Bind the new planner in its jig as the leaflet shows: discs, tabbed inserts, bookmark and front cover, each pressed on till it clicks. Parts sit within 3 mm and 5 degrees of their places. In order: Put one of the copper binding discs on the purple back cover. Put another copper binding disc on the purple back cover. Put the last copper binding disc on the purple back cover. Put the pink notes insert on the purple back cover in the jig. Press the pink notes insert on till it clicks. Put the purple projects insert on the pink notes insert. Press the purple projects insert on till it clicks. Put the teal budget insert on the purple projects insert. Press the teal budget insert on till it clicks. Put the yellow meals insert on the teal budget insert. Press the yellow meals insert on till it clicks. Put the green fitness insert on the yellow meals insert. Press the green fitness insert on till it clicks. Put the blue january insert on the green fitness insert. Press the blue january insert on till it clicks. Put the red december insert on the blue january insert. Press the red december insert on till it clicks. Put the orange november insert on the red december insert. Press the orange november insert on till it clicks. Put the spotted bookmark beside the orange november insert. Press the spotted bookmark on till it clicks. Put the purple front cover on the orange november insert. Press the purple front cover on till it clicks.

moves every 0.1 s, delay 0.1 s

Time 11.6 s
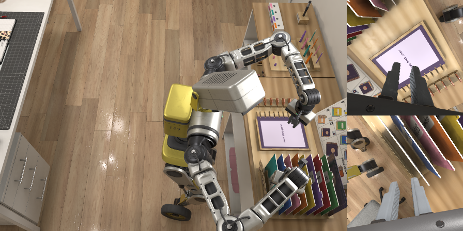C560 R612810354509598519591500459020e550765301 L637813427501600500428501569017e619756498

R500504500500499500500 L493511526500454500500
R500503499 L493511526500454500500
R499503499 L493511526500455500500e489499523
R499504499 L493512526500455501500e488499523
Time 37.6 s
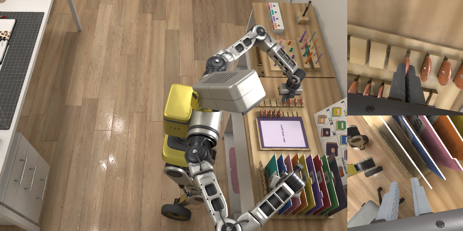C560 R612819352508598519592500460020e548769300 L657864493501600500600499500003e603781532

L496501458
L497511461
L498518476
L499521491
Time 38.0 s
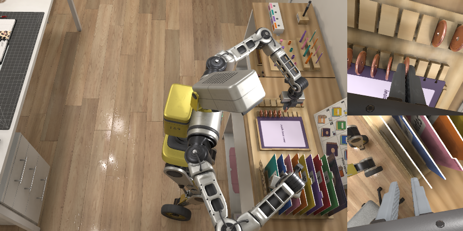C560 R612819352508598519592500460020e548769300 L655863476500600500600500500003e610781525

L500522498
L500519500
L500513501
hold
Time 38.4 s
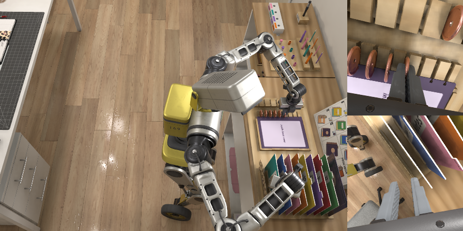C560 R611818352509598519592500461020e548769300 L655870474501600500600499500003e611784522

L499513501
hold
L499512501
L499506501e501498499
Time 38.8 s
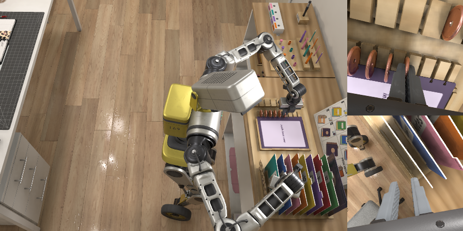C560 R611819352509598519592500461020e548769300 L655870474501600500600499500003e611784522

Re500496501 L499501501500500501514
L499499501
L501498500
hold
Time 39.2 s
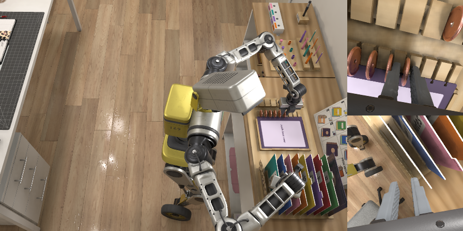C560 R612819352508598519592500460020e548768300 L655870474500600500600500500017e612783522

L500497500
L500485503
L502473508
L510475522
